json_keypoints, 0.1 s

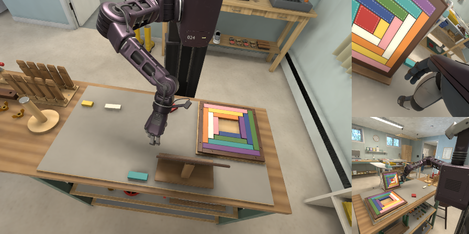R 581 -204 106, -4 3 -100, 88 -48 -5, 31, tips 12 17 105, 20 61 106, 5 62 105, -8 34 56, -18 33 50. Base. Camera 890 -224 665, -58 13 -81, 10 99 9
{"arm": {"points": [585.9, -207.6, 225.7, 558.6, -191.9, 107.1, 603.6, -216.5, 104.6], "thumb": [12.4, 17.3, 104.5], "index": [20.3, 61.0, 105.8], "middle": [5.0, 61.6, 105.5], "ring": [-8.4, 33.8, 55.6], "little": [-17.7, 33.3, 49.9]}, "base": [0.0, 0.0, 0.000]}

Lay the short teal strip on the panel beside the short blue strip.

{"arm": {"points": [628.6, -254.0, 210.9, 600.5, -242.4, 92.0, 648.2, -261.7, 90.0], "thumb": [12.7, 16.7, 104.5], "index": [20.3, 60.9, 105.9], "middle": [4.9, 62.0, 105.5], "little": [-17.9, 33.4, 49.6]}, "base": [0.0, -0.1, 0.000]}
